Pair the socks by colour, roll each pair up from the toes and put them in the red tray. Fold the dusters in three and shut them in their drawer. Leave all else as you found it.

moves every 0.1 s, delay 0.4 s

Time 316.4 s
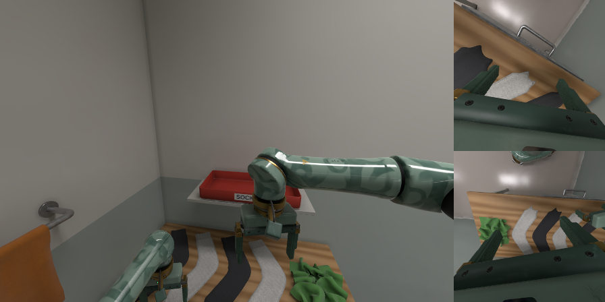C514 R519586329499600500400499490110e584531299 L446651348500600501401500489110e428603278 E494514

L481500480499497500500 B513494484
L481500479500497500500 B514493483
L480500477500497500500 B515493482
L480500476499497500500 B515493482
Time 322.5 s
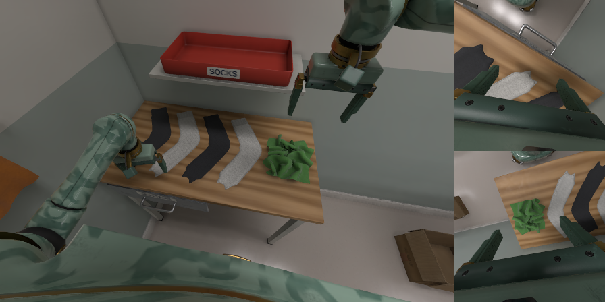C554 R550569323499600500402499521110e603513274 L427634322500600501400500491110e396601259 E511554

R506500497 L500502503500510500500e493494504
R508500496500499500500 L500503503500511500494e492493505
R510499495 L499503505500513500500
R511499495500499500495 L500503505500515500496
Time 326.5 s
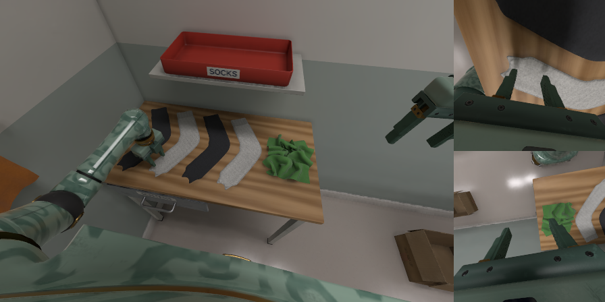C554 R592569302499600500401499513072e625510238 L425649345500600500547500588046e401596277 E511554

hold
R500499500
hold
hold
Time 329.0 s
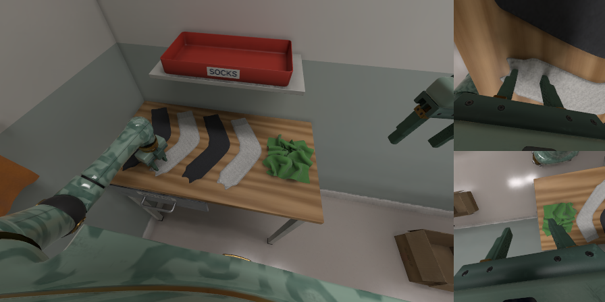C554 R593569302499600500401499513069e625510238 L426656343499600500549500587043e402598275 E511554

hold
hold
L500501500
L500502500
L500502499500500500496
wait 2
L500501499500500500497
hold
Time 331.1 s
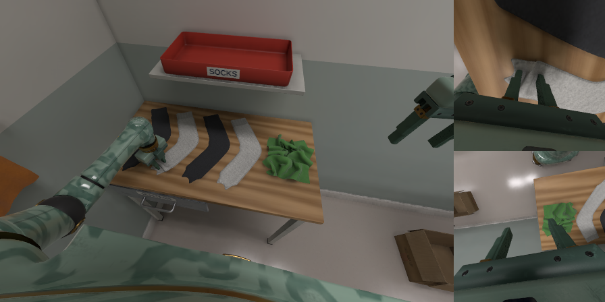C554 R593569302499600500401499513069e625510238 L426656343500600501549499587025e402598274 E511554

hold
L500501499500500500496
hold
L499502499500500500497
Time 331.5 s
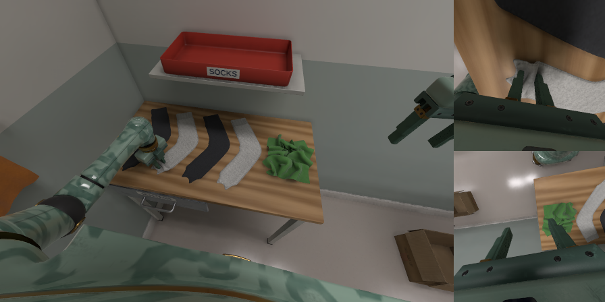C554 R593569302499600500401499513069e625509238 L426656343500600501549500587018e402598275 E511554

hold
L500502499500500500497
hold
L500502500499500500497
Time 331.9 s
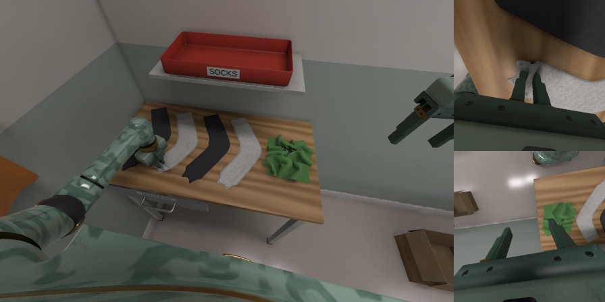C554 R593569302499600500401499513069e625509238 L426656343500600501549499587011e402598274 E511554

hold
hold
hold
hold
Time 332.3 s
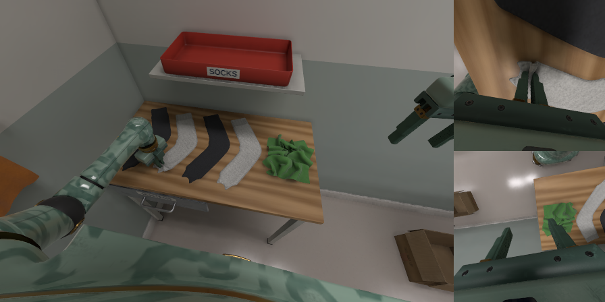C554 R593569302499600500401499513069e625510238 L426656343500600501550499587004e402598275 E511554

hold
L500499500501500500500
L500496501
L501493502501500499500
L502490503502500499500
L502488503502500499500
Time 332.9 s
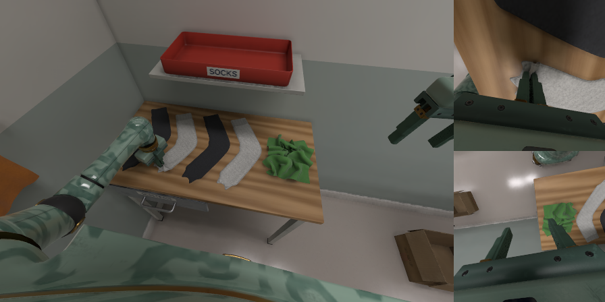C554 R593569302499600500401499513069e625510238 L426655343500600501550499587004e402598274 E511554

L503487504502500499500
L504485505503499498500
L505484505503500498500
L505483504503500498500
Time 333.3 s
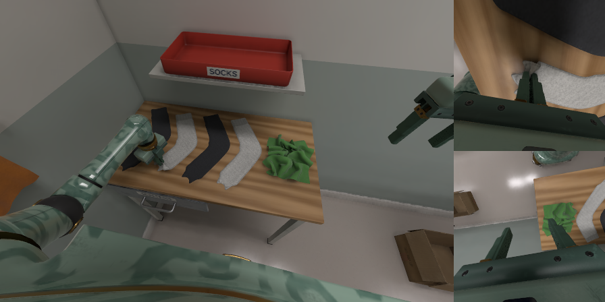C554 R593569302499600500401499513069e625509238 L427652344501600503550497587004e401597274 E511554

L506483505504500498500
L508483505504500497500
L510482506504500497500
L512481507504500498500
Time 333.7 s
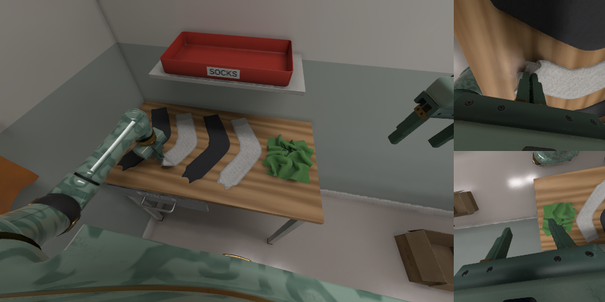C554 R593569302499600500401499513069e625509238 L429645346504600508549492587004e400596275 E511554

L514481507504500498500e506501505
L518480507504500497500
L521480508504500497500
L523480508505500498500
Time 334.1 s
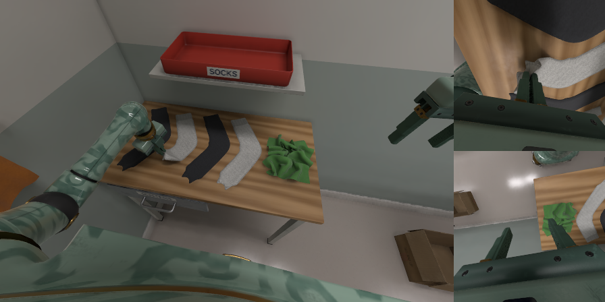C554 R593569302499600500401499513069e625509238 L433638349507599514549485586004e399595276 E511554

L525481507505500498500
L527483506505500497500
L528484506504500497500
L528486504504500497500
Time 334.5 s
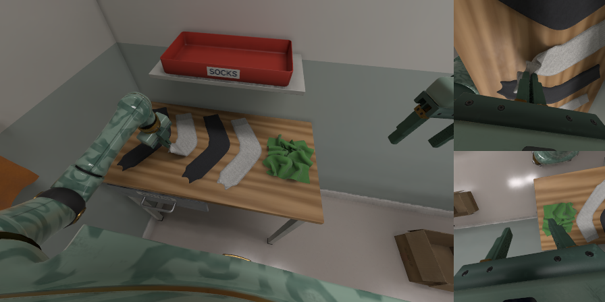C554 R593569302499600500401499513069e625509238 L442629352511597520548478585004e403595280 E511554

L528488503505500497500e517504505
L527492502504500498500e517505503
L526494500503500498500e516504504
L526496499e516503505
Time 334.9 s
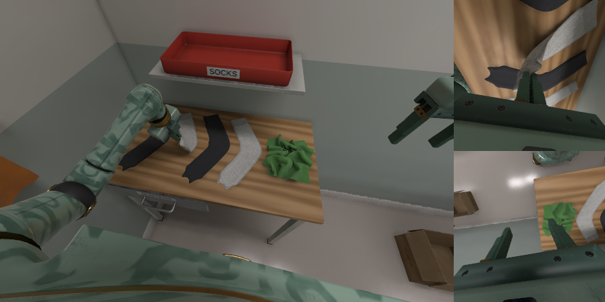C554 R593569302499600500401499513069e625509238 L453623354514596526547471583004e408596283 E511554

L526497498e518502506
L527497498
L528497497
L528497497
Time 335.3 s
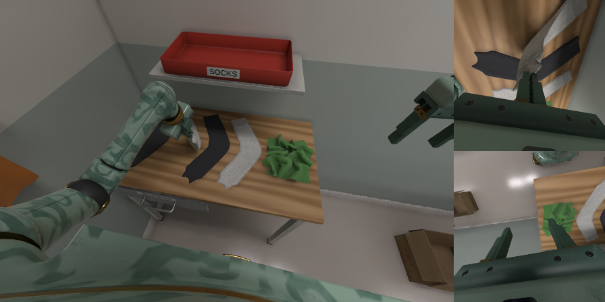C554 R593569302499600500401499513069e625509238 L465620355517594530546466582004e415597285 E511554

L528497497
L529498496
L529498496
L529498496
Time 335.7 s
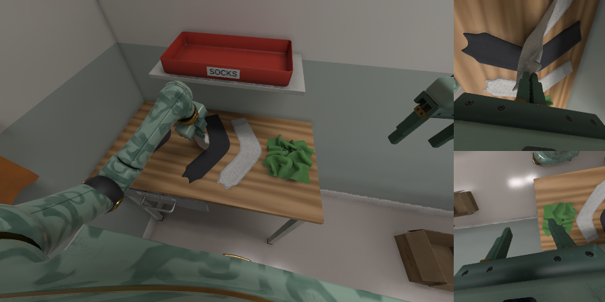C554 R593569302499600500401499513069e625509238 L476619354517594530546466582004e423598288 E511554

L529498496
L529498495e524500501
L529499494
L529499494
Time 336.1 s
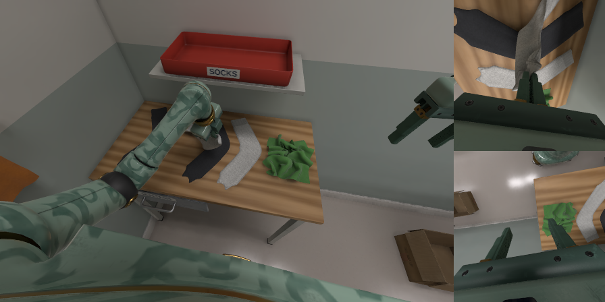C554 R593569302499600500401499513069e625509238 L489619352517594530546466582004e432597290 E511554

L528499495
L529499494
L531500493
L533501492
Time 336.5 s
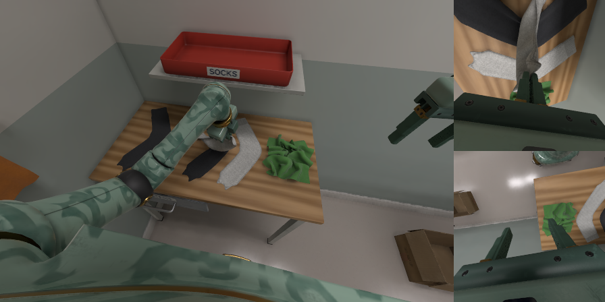C554 R593569302499600500401499513069e625509238 L501618350516594530546466582004e441597291 E511554

L535502491
L535503491
L534504492
L530505492
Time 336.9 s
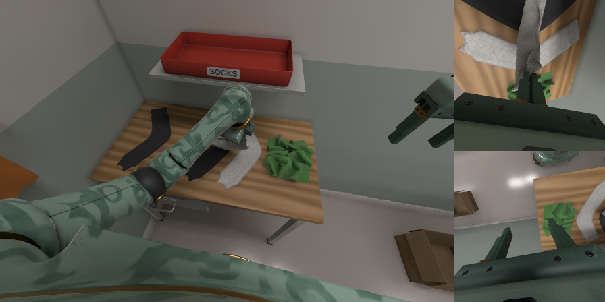C554 R593569302499600500401499513069e625509238 L514619347516594529546466582004e451595291 E511554

L526505492
L520506493
L513507495
L503509495499500501500
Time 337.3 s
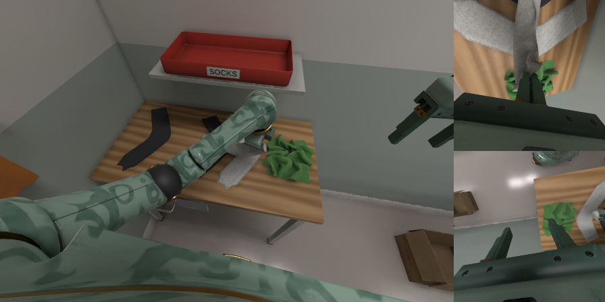C554 R593569302499600500401499513069e625509238 L528621343516594530546466582004e461591291 E511554

L494511495496500502500
L485515493495500503500
L479518492494500503500
L476520491494500503500
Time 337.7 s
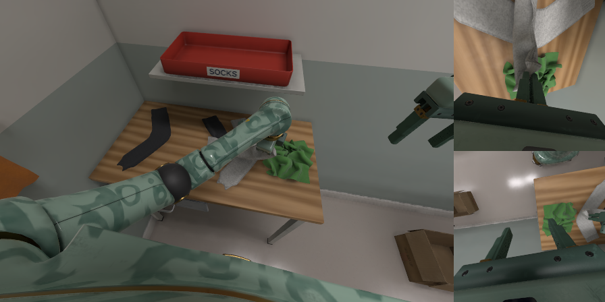C554 R593569302499600500401499513069e625509238 L534624341516594529546467582004e464590290 E511554

L473522492494500503500
L474521492495500503500
L475519492495500503500
L478517493495500503500
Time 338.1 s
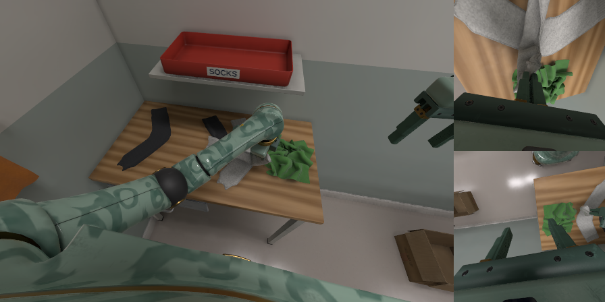C554 R593569302499600500401499513069e625509238 L526632338512597521547476585004e460594288 E511554

L481515495494500503500
L483514495495500503500
L484512495495500503500
L485511496496500503500
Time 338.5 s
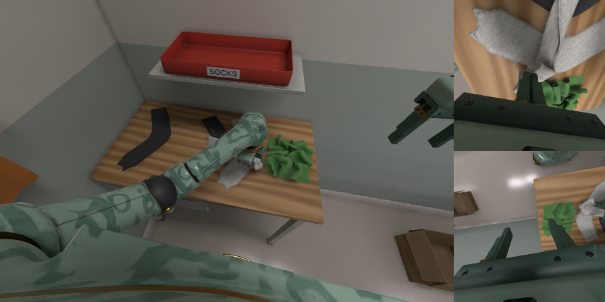C554 R593569302499600500401499513069e625510238 L516640335508599514548484586004e454598286 E511554

L486510497496500502500
L487509497496500502500
L489507497496500502500
L490506498497500502500
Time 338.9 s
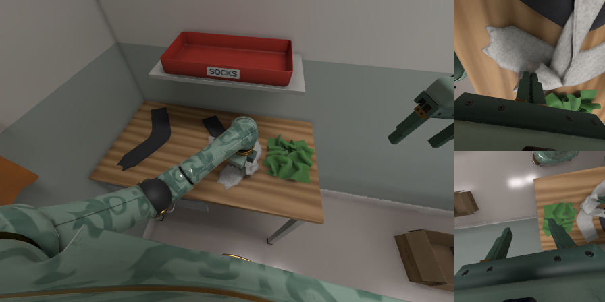C554 R593569302499600500401499513069e625509238 L509645333504600507549492587004e451599285 E511554

L491506498498500501500
L493505498498500501500
L495503499
L497501499
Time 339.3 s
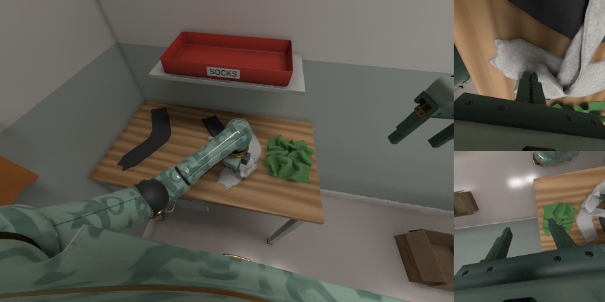C554 R593569302499600500401499513069e625509238 L504649333501600502549498587004e449600285 E511554

hold
hold
hold
L500501500
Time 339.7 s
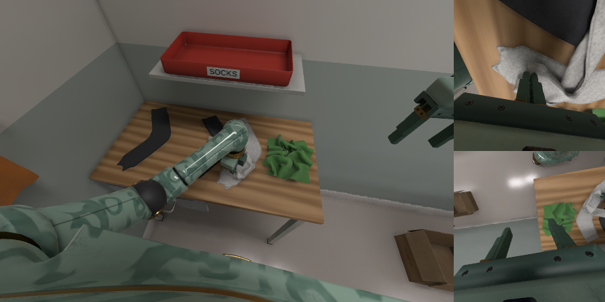C554 R593569302499600500401499513069e625509238 L502650332500600500549500587004e447600284 E511554

L498503500
L497504500499501500500
L496505499
L497505499
L498505499
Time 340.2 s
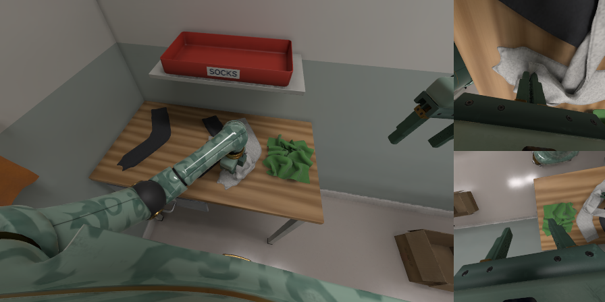C554 R593569302499600500401499513069e625509238 L502651332500600500549500587004e447600284 E511554

L499504500
L499504500
L499504500
L500505499
